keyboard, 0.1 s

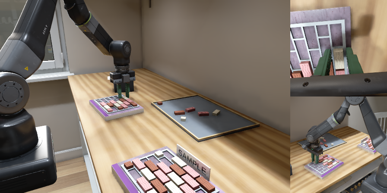R -110 332 980, 0 100 0, 87 0 50, 28. Base. Camera 370, -1 32 95, 100 2 0

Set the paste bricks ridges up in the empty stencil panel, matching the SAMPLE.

> r5
